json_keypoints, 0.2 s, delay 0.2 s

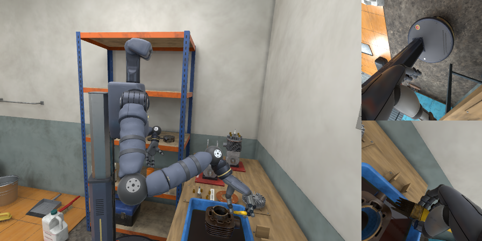R 457 -448 166, -10 -26 -96, 93 -37 1, 31, tips 17 25 124, 21 71 125, 4 70 125, -13 64 121, -28 88 110. L 199 150 119, 26 -88 -40, 57 -20 80, 96, tips 15 12 123, 21 -106 124, 4 -106 125, -13 -107 122, -28 -104 102. Base. Camera 116 -969 602, 20 96 -18, 98 -19 5
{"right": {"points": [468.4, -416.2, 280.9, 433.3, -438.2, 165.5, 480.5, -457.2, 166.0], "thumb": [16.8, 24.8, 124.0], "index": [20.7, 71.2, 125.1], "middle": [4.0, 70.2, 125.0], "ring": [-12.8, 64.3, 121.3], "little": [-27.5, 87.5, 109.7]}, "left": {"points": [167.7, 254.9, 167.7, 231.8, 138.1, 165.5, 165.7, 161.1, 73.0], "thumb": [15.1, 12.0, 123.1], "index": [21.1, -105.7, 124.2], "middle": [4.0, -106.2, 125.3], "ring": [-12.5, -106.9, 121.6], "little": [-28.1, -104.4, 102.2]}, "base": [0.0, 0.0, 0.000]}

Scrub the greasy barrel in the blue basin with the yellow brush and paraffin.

{"right": {"points": [422.2, -397.6, 272.0, 382.0, -449.8, 170.1, 415.8, -463.1, 170.0], "thumb": [17.8, 66.8, 105.0], "index": [20.6, 44.5, 116.1], "middle": [4.7, 54.8, 119.2], "ring": [-12.3, 59.7, 119.9], "little": [-27.2, 87.8, 109.7]}, "left": {"points": [167.5, 254.9, 167.7, 231.6, 138.1, 165.5, 165.6, 161.2, 73.0]}}
